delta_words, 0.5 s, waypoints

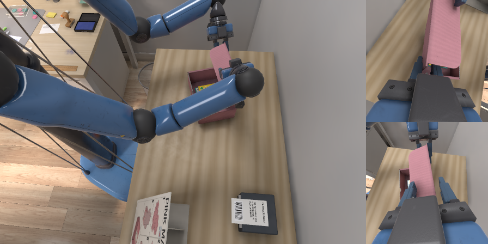R 137 617 514, -4 66 75, 97 -14 18, 60. L 125 691 639, 12 69 -71, -99 0 -16, 24. Base. Camera 1591, -5 89 45, 100 5 0

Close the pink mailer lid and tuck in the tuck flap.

R right 1 down 2 tipaway 0 close 1 L left 16 away 27 tipleft 1 open 32 B500500500
